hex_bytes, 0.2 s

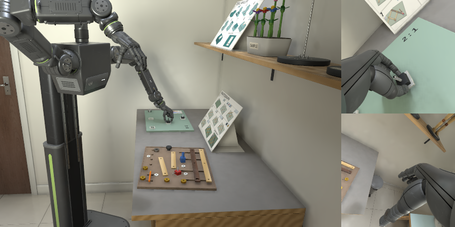R -132 127 921, 0 100 0, 95 0 -30, 81, tips 13 -10 103, 18 89 104, 3 90 105, -11 90 102, -24 88 86. L 3 624 1799, 0 100 1, -99 0 -14, 13, tips 13 -21 104, 12 -56 105, 6 -37 53, -9 -36 47, -18 -35 42. Base. Camera 657, 1 30 95, 100 -3 0

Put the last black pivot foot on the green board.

800800800800800800000800800800800800800800800800800800800800800800800800800800800800CFF7FE81B8017FE7E5801800800800800800800800800800800800800
